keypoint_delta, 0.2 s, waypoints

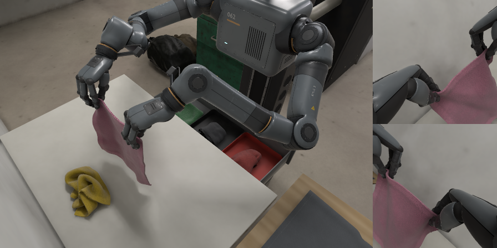R -267 547 580, -11 93 -34, -53 -34 -78, 0, tips 16 38 124, 24 51 125, 6 50 125, -13 47 121. L -138 538 443, -35 93 -9, 80 35 48, 0, tips 14 -40 124, 24 -51 125, 6 -51 126, -13 -48 121. Base. Camera 953, 0 74 67, 100 0 0

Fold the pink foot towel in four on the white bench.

R500500500502501501502501501t505535483i498479489m500489494r500500500 L500499500504503503497499498t507466483i498520490m500513493r499500500 B500500500
